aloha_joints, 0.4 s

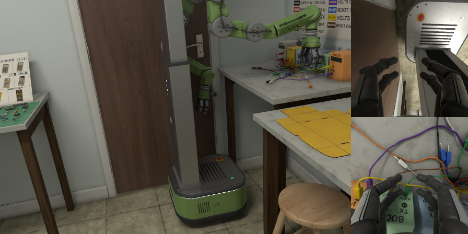R joints 4 4 59 42 131 133 24, 565 -230 916, 1 0 -100, -23 97 0, 29, tips 19 -23 147, 18 23 146, -18 23 147, -18 -23 147. L joints -9 -37 -5 97 159 81 -105, 56 192 600, -25 0 -97, 0 -100 0, 50, tips 18 33 146, 18 -33 146, -18 -33 146, -18 33 146. Torso joints 745. Base. Camera -408 -1714 1305, 14 93 -35, 98 -19 -10
[-0.156, -0.654, -0.093, 1.699, 2.776, 1.420, -1.839, 0.40, 0.018, 0.033, 0.146, 0.018, -0.033, 0.146, -0.018, -0.033, 0.146, -0.018, 0.033, 0.146, 0.065, 0.076, 1.036, 0.727, 2.288, 2.316, 0.419, 0.23, 0.019, -0.023, 0.147, 0.018, 0.023, 0.146, -0.018, 0.023, 0.147, -0.018, -0.023, 0.147, 0.745, 0.000, 0.000, 0.000]

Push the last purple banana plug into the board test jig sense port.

[-0.156, -0.653, -0.093, 1.698, 2.776, 1.420, -1.840, 0.40, 0.018, 0.033, 0.146, 0.018, -0.033, 0.147, -0.018, -0.033, 0.147, -0.018, 0.033, 0.147, -0.140, -0.116, 1.179, 0.794, 2.264, 2.359, 0.161, 0.25, 0.019, -0.023, 0.147, 0.018, 0.024, 0.146, -0.018, 0.023, 0.147, -0.018, -0.023, 0.147, 0.745, 0.000, 0.000, 0.000]
